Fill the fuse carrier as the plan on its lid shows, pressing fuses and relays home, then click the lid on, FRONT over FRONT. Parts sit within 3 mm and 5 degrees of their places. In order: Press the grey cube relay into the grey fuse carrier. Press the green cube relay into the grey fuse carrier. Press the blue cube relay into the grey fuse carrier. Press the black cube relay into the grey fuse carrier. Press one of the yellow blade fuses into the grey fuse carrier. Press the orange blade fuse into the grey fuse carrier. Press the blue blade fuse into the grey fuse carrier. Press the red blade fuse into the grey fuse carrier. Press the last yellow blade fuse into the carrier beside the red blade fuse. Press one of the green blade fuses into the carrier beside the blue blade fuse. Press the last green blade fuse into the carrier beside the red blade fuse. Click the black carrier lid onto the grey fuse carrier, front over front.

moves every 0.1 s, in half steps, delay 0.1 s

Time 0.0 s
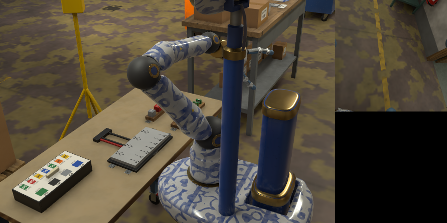C530 R576670612572556541552495415142t500418647i571541647m429541647e479633524

hold
R499500502t500506500i495497500m505497500
R496500502t500512500i490494500m510494500
R496500502i490494500m510494500
Rt500509499i491495499m509495499
Rt500506500i491495500m509495500
Rt500505500i490495500m510495500
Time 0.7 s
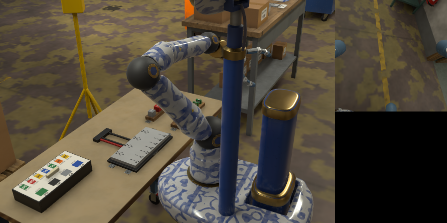C530 R575670612572556541552496415124t500430647i561535647m439535647e479633524

Rt500506500i490494500m510494500
Rt500507500i490494500m510494500
Rt500508500i490494500m510494500
Rt500508500i490494500m510494500
Rt500508500i490494500m510494500 B499499500
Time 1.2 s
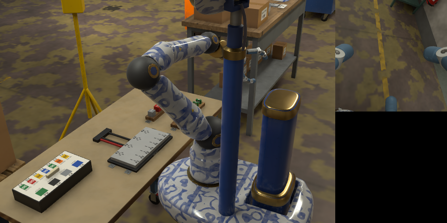C530 R575670612572556541552496415096t500439647i547527647m453527647e479633524

Rt500508500i491495500m509495500 B496495499
Rt500509500i496497500m504497500 B491489498
R503500503t500509500i497498500m503498500 B487483498
Rt500504500 B482478497
Rt500511498i483491495m517491495 B479474496
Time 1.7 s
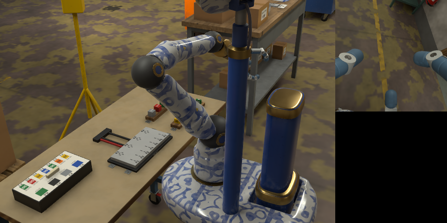C530 R581670614572556541552496415069t500454647i535520647m465520647e483633526

Rt500502500i499500500m501500500 B475470495
Rt500505500 B473466495
Rt500501501 B470463495
B469462494
B469462494
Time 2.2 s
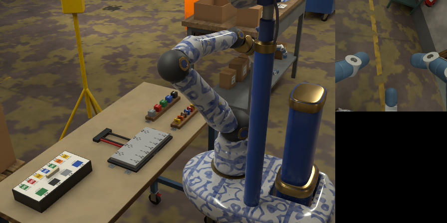C530 R601670623573556540550495414060t500461646i532519647m468519647e503633536

B469462494
B469462494
B471464495
B473467495
B476470496
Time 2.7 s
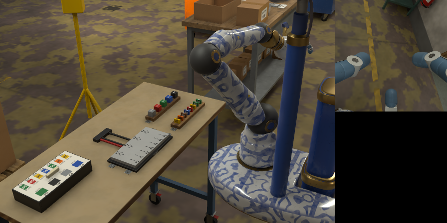C530 R625670631574556538549496413061t500461647i533519647m467519647e527633547

B479474496
B483479497
B487484497
B492490498
hold
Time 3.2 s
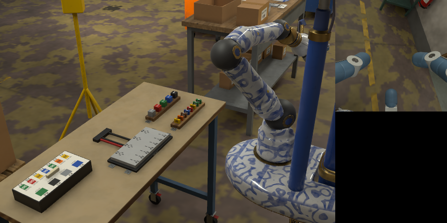C530 R644670637574556537547496412061t500461647i533519647m467519647e542633554

hold
hold
hold
hold
hold
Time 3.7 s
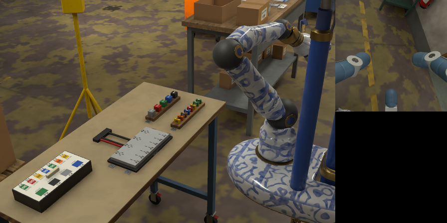C530 R645670638574556537547496412061t500461647i533519647m467519647e543633554

hold
R498500503500498500500
R493498513500494503500
R486494522499488504500
R479492536501482506500
R469490549500476507500
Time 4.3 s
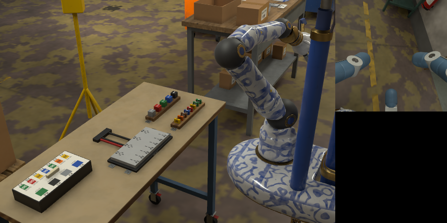C530 R643669640572557540551496414061t500461647i533519647m467519647e545631553

R458488561500470510500
R447486570499462512500
R437486578499458512500e584462482
R425488584498454513500e595460492
R411492589496450512500e597462506
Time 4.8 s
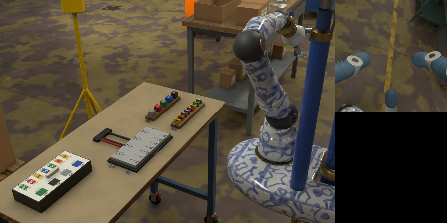C530 R630666657552563558574501432061t500461647i533519647m467519647e561623549

R398496594496446512500e597466523
R383500593493442513500e596470542
R370506591493442513500e588474559
R355516585493442510500e574480575
R339526579493440507500e556488590
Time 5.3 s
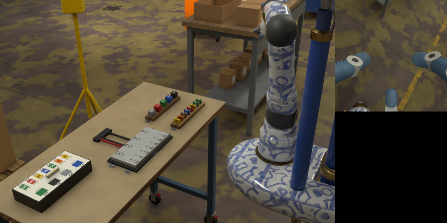C530 R602666682514570570596507474061t500461647i533520647m467519647e585615557

R328534568491438506500e536496600
R315542554490440503500
R308550537491442499500
R304558519492444497500e470516597
R304564502494444495500e448522586
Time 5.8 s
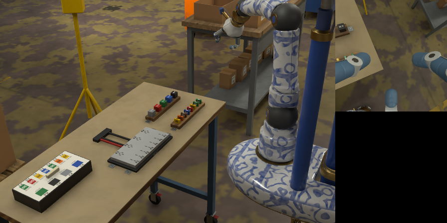C530 R560674697480576562597510520061t500461647i533520647m467519647e592614584

R307568484495446494500e435528574
R317568469497450493500e429532560
R331568457497454493500e426534545
R347566446500458493500e425534532
R365560442500462493500e430532518
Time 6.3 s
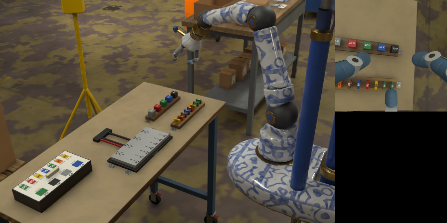C530 R510692695460582542578506562061t500461647i533520647m467519647e575622602

R385552441502468494500e437530512
R407546448501472496500e446526506
R428536456501478496500e457522501
R449526465502484497500e468516499
R471516479501490498500e481508499
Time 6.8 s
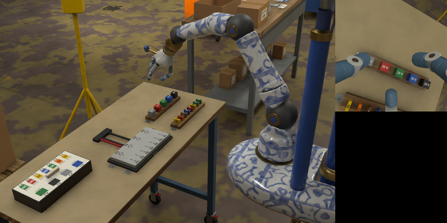C530 R478707680455585529556501583061t500461647i533520647m467519647e559630605

R489504492
R498500499
hold
hold
R500500500
R500506500e502506501
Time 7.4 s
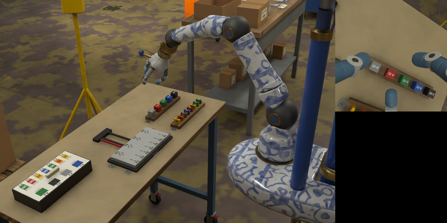C530 R473709676455585527551500586061t500461647i533520647m467519647e556631605

R500518500e502518501
R500532500e501532498
R500542500e500540500
R500550500e499544502
R502548501e499544502
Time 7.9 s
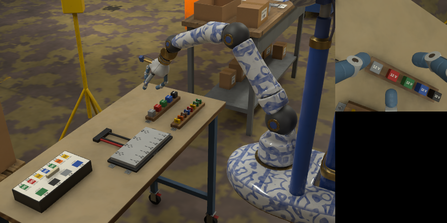C530 R472717676455585527551500586061t500461647i533520647m467519647e556637605

R500544500e500542500
R501540498e501540498
R500538500e501540498
R500540500e500542500
R500542500e500542500
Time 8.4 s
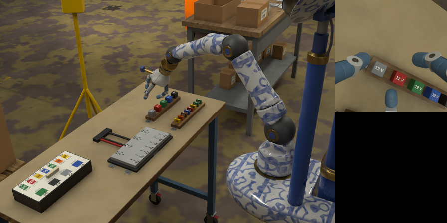C530 R473728676455585527551500586061t500461647i533520647m467519647e556648605

R500542500e500542500
R500538500e500540500
R500536500e501540498
R500530500e502540497
R500518500e502528497
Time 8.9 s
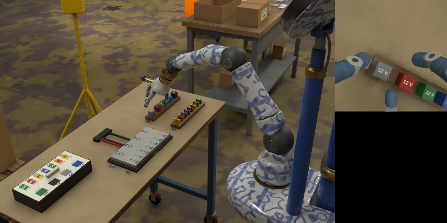C530 R473740676455585527551500586061t500461647i533520647m467519647e556659605

hold
hold
hold
hold
hold
R505510506
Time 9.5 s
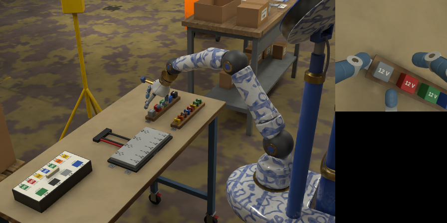C530 R473741676455585527551500586061t500461647i533520647m467519647e556662605

R511520513
R514524515500502500500
R512524511
R505524506
R503524502t500503500i497498500m503498500
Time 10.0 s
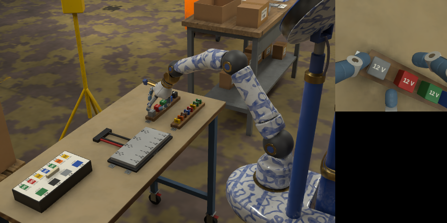C530 R475746679455585527552500586061t500461647i533520647m467519647e556663607

R500518500t500505500i495497500m505497500
R500510500t500505500
Rt500505500i495497500m505497500
R500502500t500505500i495497500m505497500
R500502500t500500499i495497500m505497500
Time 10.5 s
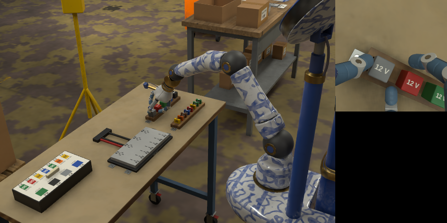C530 R475750679455585527552500586051t500466647i529517647m471517647e556665608

R500504500t500498500i495497500m505497500
Ri495497500m505497500
R500502500i495497500m505497500
R500502500i495497500m505497500
R500504500i495497500m505497500
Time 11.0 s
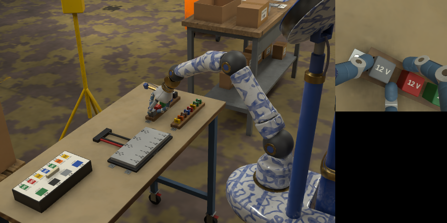C530 R475750679455585527552500586040t500466647i521513647m479513647e556665608

Ri495497500m505497500
R500502500i495497500m505497500
R500502500i495497500m505497500
R500504500i495497500m505497500
Ri495497500m505497500
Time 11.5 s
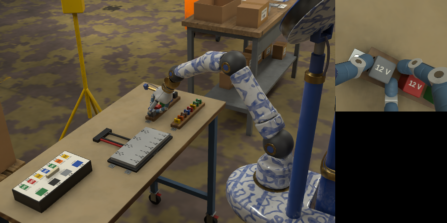C530 R475751679455585527552500586030t500466647i515509647m485509647e556665609

R500504500i495497499m505497499
Ri494496499m506496499
R500504500i499499499m506496499
hold
R500504500i499499499
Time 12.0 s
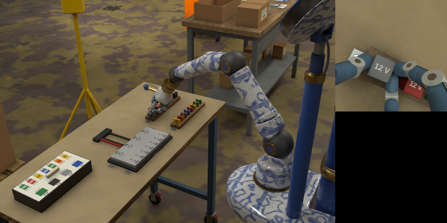C530 R475752679455585527552500586022t500464647i509506647m491506647e555665609

Rt500519494i479487486m520487485
Rt500536483i463478465m535478463
Rt500546472i457475445m541474443
Ri459476447m540475445
R500498500
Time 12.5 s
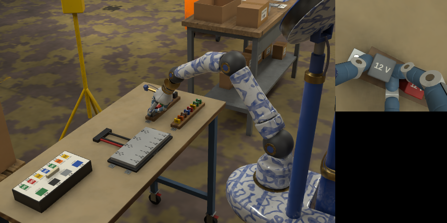C530 R475753679455585527552500586015t500467646i505504645m496504645e555665609

R501494498t500543474
R501480498
R500466497
R495452486
R489450467
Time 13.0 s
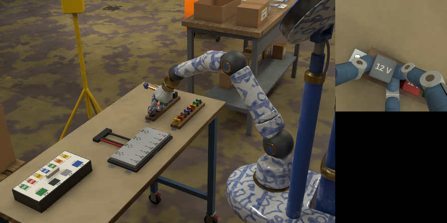C530 R475749679455585527552500586014t500468646i505505645m496505645e556664608

R482458440500502500500
R478474418
R473488404
R471498400497500500500
R470500402
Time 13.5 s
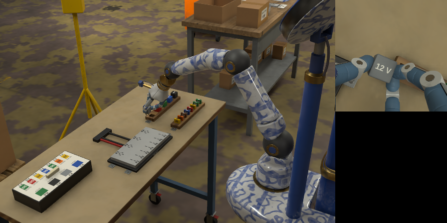C530 R470740662455585528553500585014t500468646i505505645m496505645e557658596

R471500400
R471500400500502500500
R471500400
R471500403497502500500
R472500406
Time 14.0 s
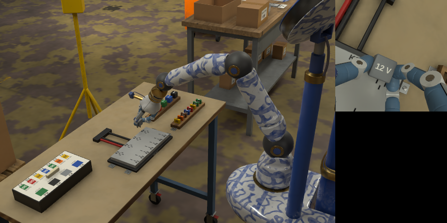C530 R462740635455585528554501584014t500468646i505505645m496505645e556655582

R475500415
R480502429
R486506448
R490510463
R494516481
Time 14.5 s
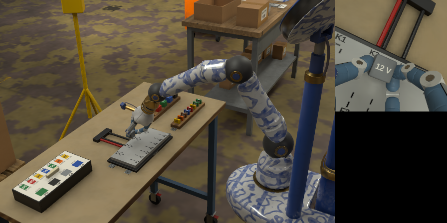C530 R456741615455585527554502584014t500468646i505505645m496505645e555655573

R499520494
R500514500
hold
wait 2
R499502502
R499508502503502500500
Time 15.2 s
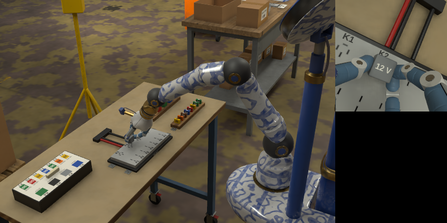C530 R455744612455585527554502584014t500468646i505505645m496505645e553656572

R499512502
R500512500502500501500
R502512501
R500510500
R500512500
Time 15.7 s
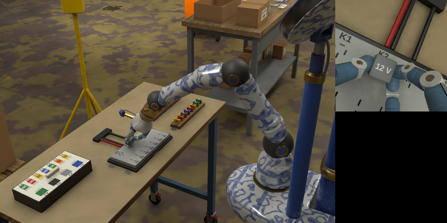C530 R455747613454584528555501584014t500468646i505505645m496505645e552657571

R500512500
hold
R500506500
hold
hold
R500516500
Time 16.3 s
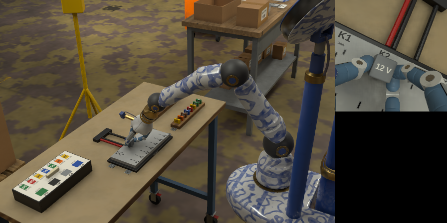C530 R455749613454584528555502584014t500468645i505505645m496505645e551657571

R500528500
R500534500m540474446
R500538500
R500532500
R500528500
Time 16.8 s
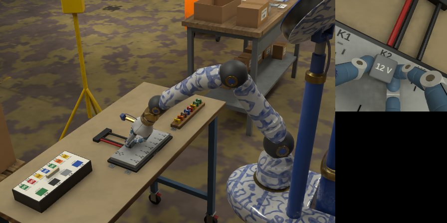C530 R455751613453583528555502584014t500468645i505505645m497505645e550658571

R500512500
R499496502
R500494503
R502494501
hold
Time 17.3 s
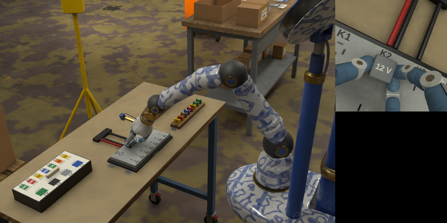C530 R455751613454584528555502584014t500468645i505505645m496505645e550658571

hold
R500498500t500524490i474484478m526483477
R500500500t500501500i499500500m501500500
Rt500499500i501500500m499500500
R500500500t500499500i501501500m499500500
R500500500t500499499i501500499m499500499
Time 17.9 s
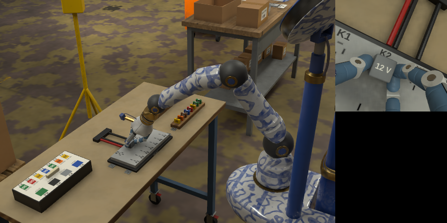C530 R455750613454584529555501584020t500465646i507507646m494507647e550657571

R500496500t500498500i501500499m499500499
R500482500t500491500i511505500m489505499
R502466504t500484501i522511501m477511500
R509456519t500487501i525513501m473513500
R515454541t500494501i518509501m481509501
R525466568t500501500
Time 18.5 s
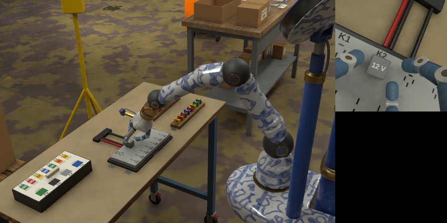C530 R455745613454584528555501584047t500454646i520513646m480513646e553656571

R532480589500498500500t500503500
R538492601t500504500m499500500
R538496604t500504500
R539498603501500498500t500505500
R538500604t500505500
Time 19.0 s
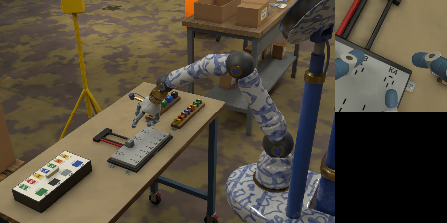C530 R463739634454584528554501584067t500453647i533519647m466520647e558654582

R538500604502498501500t500505500
R538500604t500504500e511512560
R538500601e511514560
R539500603
R539500603500498500500
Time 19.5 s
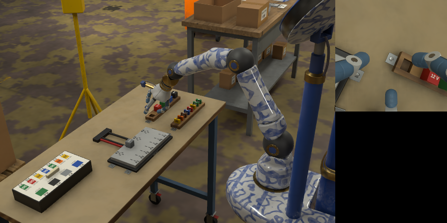C530 R474739665454584528553501585062t500461647i533519647m466520646e560657597

R538500604
R537500603
R534502596
R530508581
R526516566503500500500
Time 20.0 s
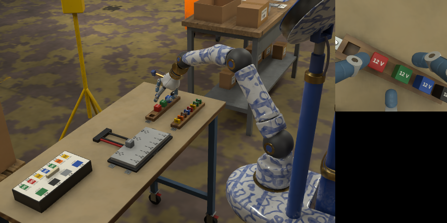C530 R484739691454585527552501586062t500461647i533519647m466520646e561664612

R517522542
R508524520
R501516506
R500506500
hold
